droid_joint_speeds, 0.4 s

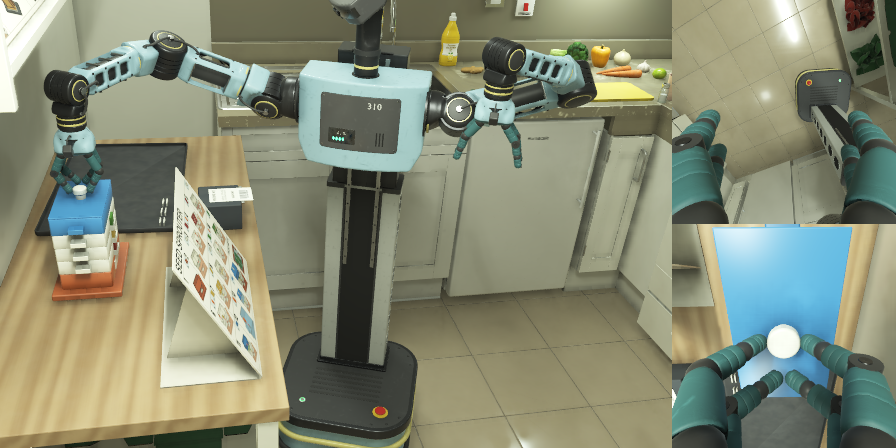R joints -27 117 17 68 -64 88 -124, 445 -572 227, 0 -1 -100, 36 -93 1, 28, tips 19 -23 131, 19 22 131, -19 9 127, -19 -9 127. L joints 34 109 8 132 -48 108 -50, 260 309 325, 0 0 -100, -8 -100 0, 112, tips 19 66 131, 19 -66 131, -19 -66 131, -19 66 131. Torso joints 704. Base. Camera 1714 211 927, -86 -14 -49, -18 98 4

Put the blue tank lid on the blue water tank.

[-0.01, 0.00, 0.00, 0.00, 0.00, 0.00, 0.00, 0.63, 0.000, -0.009, 0.000, 0.000, 0.011, 0.000, 0.000, 0.040, 0.009, 0.000, -0.040, 0.009, 0.00, 0.00, 0.00, 0.00, 0.00, 0.00, 0.00, 0.00, 0.000, 0.000, 0.000, 0.000, 0.000, 0.000, 0.000, 0.000, 0.000, 0.000, 0.000, 0.000, 0.000, 0.000, 0.000, 0.000]
